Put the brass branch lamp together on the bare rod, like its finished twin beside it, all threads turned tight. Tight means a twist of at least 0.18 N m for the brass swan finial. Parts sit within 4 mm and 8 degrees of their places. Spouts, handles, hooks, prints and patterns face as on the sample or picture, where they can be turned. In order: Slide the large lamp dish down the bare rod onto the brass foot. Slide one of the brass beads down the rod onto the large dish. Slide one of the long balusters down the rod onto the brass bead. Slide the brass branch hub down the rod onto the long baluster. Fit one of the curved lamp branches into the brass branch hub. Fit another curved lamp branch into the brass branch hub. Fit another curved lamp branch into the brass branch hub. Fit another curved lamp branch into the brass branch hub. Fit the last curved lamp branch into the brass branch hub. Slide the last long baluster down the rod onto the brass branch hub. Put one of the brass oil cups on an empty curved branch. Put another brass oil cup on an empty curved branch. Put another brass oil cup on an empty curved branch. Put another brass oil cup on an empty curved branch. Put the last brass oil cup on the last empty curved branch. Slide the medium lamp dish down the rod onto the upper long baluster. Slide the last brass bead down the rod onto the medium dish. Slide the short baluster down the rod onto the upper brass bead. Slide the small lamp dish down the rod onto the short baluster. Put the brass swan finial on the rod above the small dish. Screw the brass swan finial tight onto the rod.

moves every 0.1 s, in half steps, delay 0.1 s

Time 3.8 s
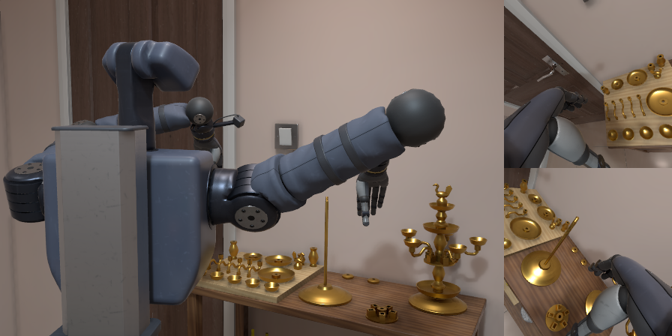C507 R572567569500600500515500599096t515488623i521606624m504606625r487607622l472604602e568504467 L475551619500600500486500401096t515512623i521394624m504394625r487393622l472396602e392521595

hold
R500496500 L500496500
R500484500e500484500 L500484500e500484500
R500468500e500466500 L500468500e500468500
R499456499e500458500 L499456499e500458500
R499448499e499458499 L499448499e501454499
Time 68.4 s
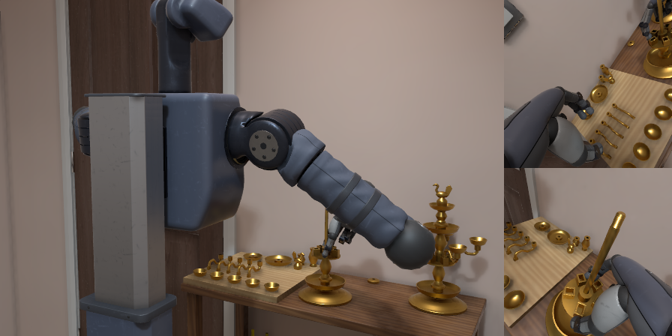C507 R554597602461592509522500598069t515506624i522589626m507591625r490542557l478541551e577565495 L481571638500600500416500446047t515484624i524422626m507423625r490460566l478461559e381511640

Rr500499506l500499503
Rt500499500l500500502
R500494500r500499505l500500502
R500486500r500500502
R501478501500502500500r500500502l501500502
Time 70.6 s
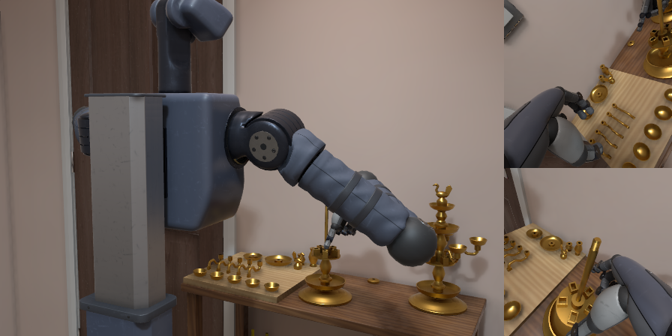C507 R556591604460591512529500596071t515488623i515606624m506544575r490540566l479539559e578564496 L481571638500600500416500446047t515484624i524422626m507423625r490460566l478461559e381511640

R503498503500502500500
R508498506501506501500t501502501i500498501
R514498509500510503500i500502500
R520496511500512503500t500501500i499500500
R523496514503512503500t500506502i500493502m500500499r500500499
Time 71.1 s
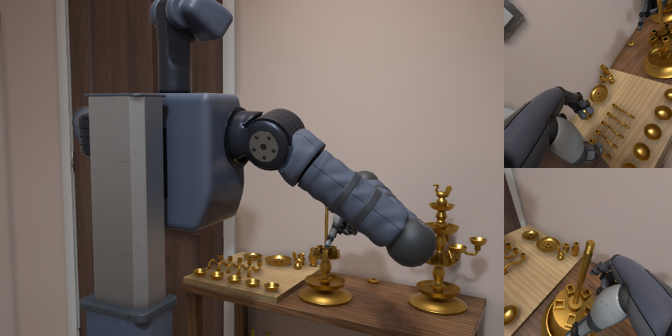C507 R558590605460591514533500594068t515490624i515602625m506544574r490540566l479539559e578564497 L481571638500600500416500446047t515484624i524422626m507423625r490460566l478461559e381511640

R524496516503514503500t500505500i500497500m500500501r499500500
R523498514501516504500t500507502i500497501m500500499r500500499
R523500514501516504500t500510502i500494501m500500497r500500497l500501498
R521502516501514504500t500503500i500502499m500500501r500500501l501500500
R523504517503514503500t500499498m500500501r500500501l500500501
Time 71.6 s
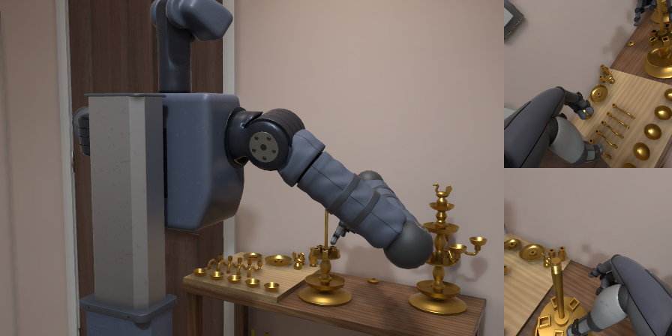C507 R564590609459589521546500589056t515498626i515594627m506544573r490540565l478539559e577566499 L481571638500600500416500446047t515484624i524422626m507423625r490460566l478461559e381511640

R523508517501516501500t500497498i500502498
R521510516501516501500t499501499i500498499
R520510517503514503500t500505500i500497500
R520512517503514503500t500506498i500495499
R520514517503514503500t500506496i500495498
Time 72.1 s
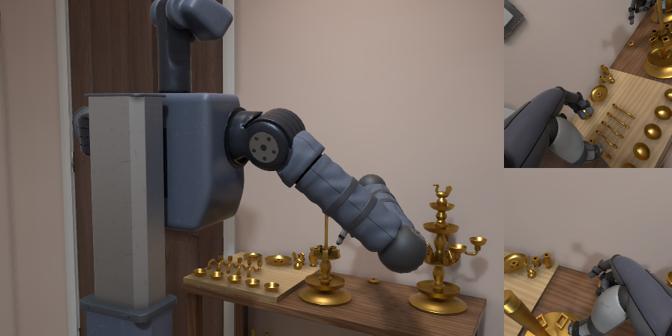C507 R570592614460587528557500582053t515501624i515594625m506544574r490540566l478539560e575569502 L481571638500600500416500446047t515484624i524422626m507423625r490460566l478461559e381511640

R518516516503514503500t500505493i500495495
R518516516503516503500t500503494i500495492
R518518516503516503500t500504493i500496493
R518520516503516503500t500504493i500496492
R518520516503516503500t500506491i500496492
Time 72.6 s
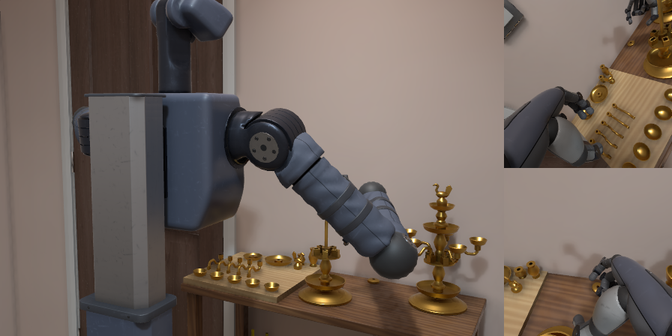C507 R576596619462585536568500573039t516510616i515584617m506544574r490540566l478539560e571573505 L481571638500600500416500446047t515484624i524422626m507423625r490460566l478461559e381511640

R518522516503514503500i500496493
R518524516503514503500t500504499i500497501l501500499
R518524516503516500500t500503498i500497498l501500500
R517526517503516500500t501504499i501496498
R516528516503514503500i501498497
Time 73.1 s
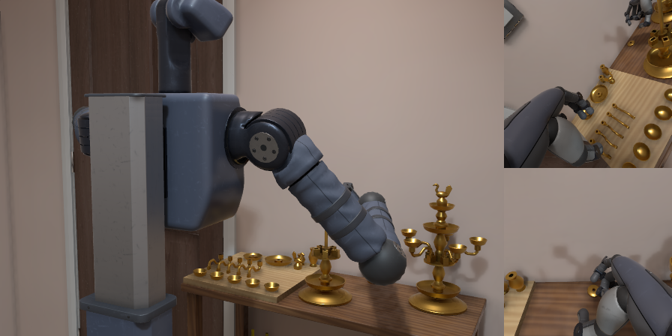C507 R581602624466583543578500562029t516517608i515578610m506544574r490540566l479539559e567578509 L481571638500600500416500446047t515484624i524422626m507423625r490460566l478461559e381511640

R516530516503514503500t501504499i501496499
R517530517504516501500t500504500i500495500
R517532517504516501500t500503500i500495500
R516536516504514501500i500495500
R514538517503514500500t501507500i501495500
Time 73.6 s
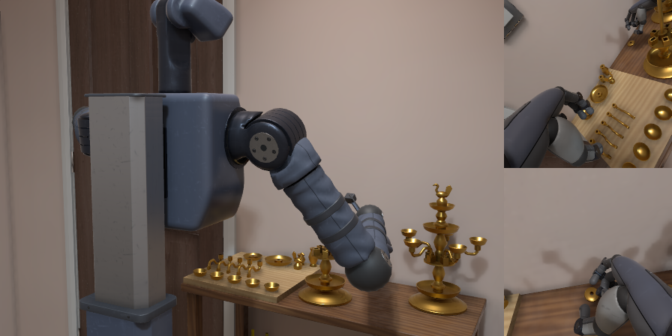C507 R586611629470581550586500551020t516522607i517571608m506544574r490540566l479539560e561583513 L481571638500600500416500446047t515484624i524422626m507423625r490460566l478461559e381511640

R514538517501514501500t501503500i501495500
R513536516503514503500t501502500i501495500
R513534513503512500500t500501500
R510526510503510500500t500502500i500497500
R506516506t500504500
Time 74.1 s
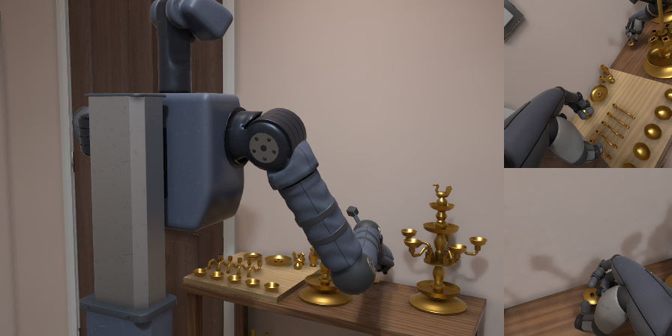C507 R590621633476579556592500540012t518527607i518564608m506544574r490540566l479539560e554587519 L481571638500600500416500446047t515484624i524422626m507423625r490460566l478461559e381511640

R503510503500504500500t500504500
Rt500502499i500497499
Rt500502500i500499500
Rt500502499i500497499l500500499
Rt500501500i500501500l500499500
R500506500l500500501
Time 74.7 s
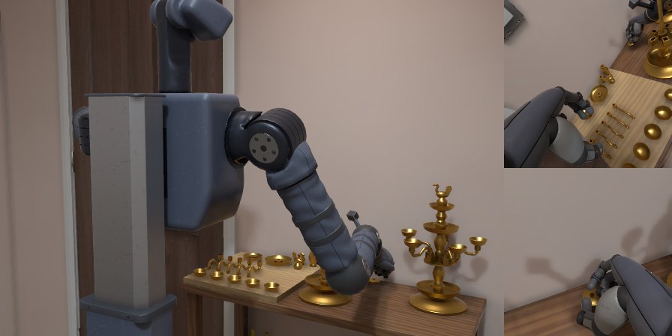C507 R591624634478579557593500536005t517532606i518561607m506543574r490540566l479539559e552588521 L481571638500600500416500446047t515484624i524422626m507423625r490460566l478461559e381511640

R499514499
R499522499
R500526500
R501526499l500500499
R500520500
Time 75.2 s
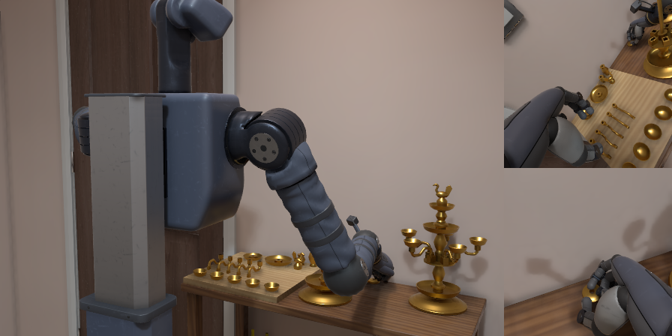C507 R591628634477579557593500537005t517533606i518562607m506544574r490540566l479539560e551588521 L481571638500600500416500446047t515484624i524422626m507423625r490460566l478461559e381511640

R499514493501498501500
R497504480
R494502463500494500500
R493502450499492499500i499501501
R490504442500490500500
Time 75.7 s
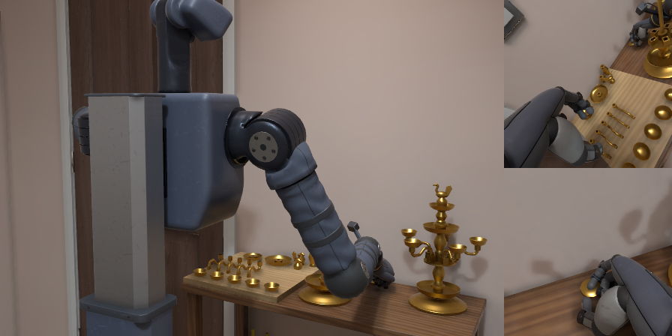C507 R590631630476578557592500539005t517532606i518562607m506544574r490540566l479539559e552588517 L481571638500600500416500446047t515484624i524422626m507423625r490460566l478461559e381511640

R490504439500490500500
R490504436499490501500i500500501
R490504436499490501500e524476431
R490504436500490500500
R489504438499490501500
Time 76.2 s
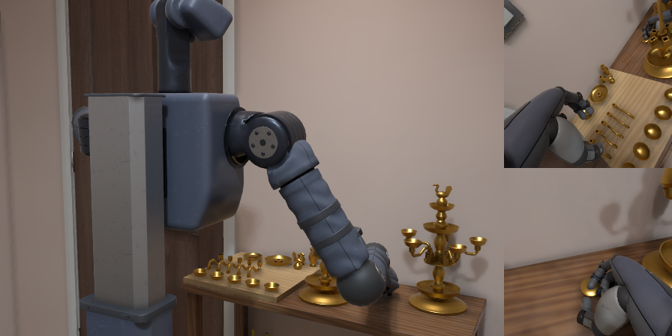C507 R588630614472579555588499547005t517532606i518562608m506544574r490540566l479539559e556585499 L481571638500600500416500446047t515484624i524422626m507423625r490460566l478461559e381511640

R489504438499490501500
R489504438499488501500
R489504438499488501500i499501501
R489504438500490503500
R489504438500492503500
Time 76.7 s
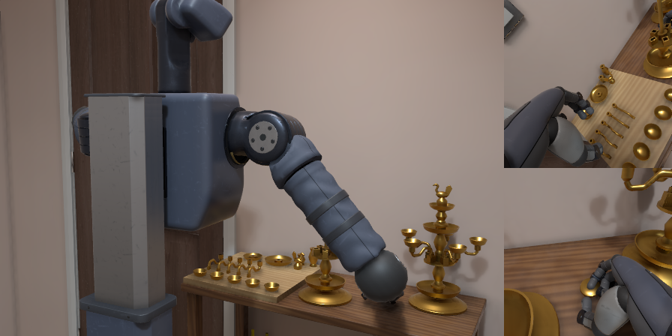C507 R585630597466579552583499555005t517532606i518562608m506544574r490540566l479539559e561576483 L481571638500600500416500446047t515484624i524422626m507423625r490460566l478461559e381511640

R489506435500492500500i499500501
R487506436
R489506438
R489506446
R492506458
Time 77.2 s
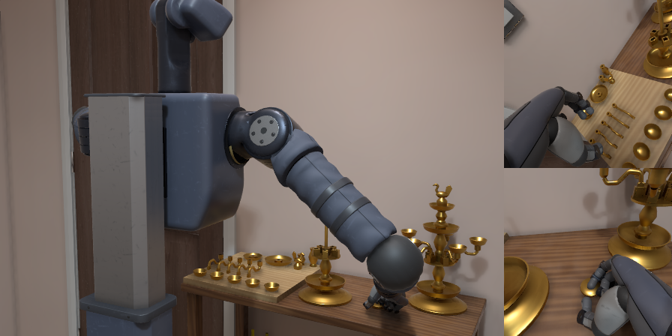C507 R582630581464578551581499559005t517532606i518562608m506544574r490540566l479539559e563565469 L481571638500600500416500446047t515484624i524422626m507423625r490460566l478461559e381511640

R494506472
R497506486
hold
hold
L493492504
